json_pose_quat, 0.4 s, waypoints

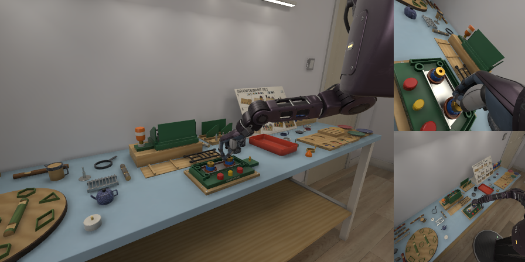R 401 -279 58, 1 1 -100, 100 -5 1, 0, tips 18 43 100, 20 49 106, 6 51 106, -8 36 47, -18 35 43. Base. Camera 144 316 355, 52 -80 -29, -84 -55 -1
{"arm": {"position": [0.401, -0.279, 0.058], "rotation": [0.001, -0.723, -0.690, -0.007], "gripper": 0.000, "thumb": [0.018, 0.043, 0.100], "index": [0.020, 0.049, 0.106], "middle": [0.006, 0.051, 0.106], "ring": [-0.008, 0.036, 0.047], "little": [-0.018, 0.035, 0.043]}, "base": [0.000, 0.000, 0.000]}

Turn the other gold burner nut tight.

{"arm": {"position": [0.401, -0.275, 0.055], "rotation": [0.002, -0.725, -0.689, 0.001], "gripper": 0.024, "thumb": [0.013, 0.019, 0.104], "index": [0.021, 0.059, 0.105], "middle": [0.005, 0.060, 0.105], "ring": [-0.008, 0.034, 0.053], "little": [-0.017, 0.033, 0.048]}, "base": [0.000, 0.000, -0.001]}
